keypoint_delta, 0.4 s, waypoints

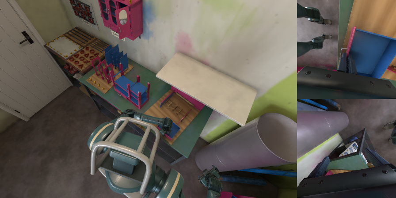R 438 1065 51, 24 91 34, -78 39 -50, 110. L 172 1159 354, 0 100 -2, 68 2 73, 4. Base. Camera 1234, 3 86 51, 100 -3 0

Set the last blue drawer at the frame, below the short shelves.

R499500500501500501501500501 L343487565505499475516497477 B500500500
